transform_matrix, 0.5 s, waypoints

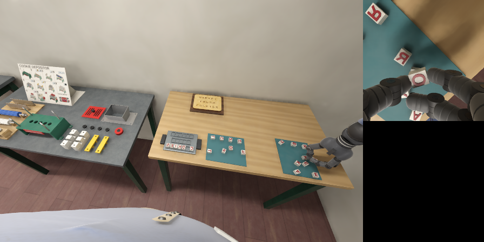R 680 -525 71, 0 0 -100, -65 -76 1, 6, tips 0 -27 176, 15 13 177, -15 -11 160. Base. Camera 128 16 800, 60 22 -77, 34 -94 -1
matrix: 0.761 -0.649 -0.004 0.680 -0.649 -0.761 -0.004 -0.525 0.000 0.006 -1.000 0.071; gripper: 0.006; thumb: 0.000 -0.027 0.176; index: 0.015 0.013 0.177; middle: -0.015 -0.011 0.160
base: 0.000 0.000 0.000

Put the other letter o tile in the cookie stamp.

matrix: 0.994 -0.112 -0.004 0.643 -0.112 -0.994 -0.006 -0.338 -0.003 0.006 -1.000 0.082; gripper: 0.002; thumb: 0.000 -0.026 0.176; index: 0.015 0.011 0.176
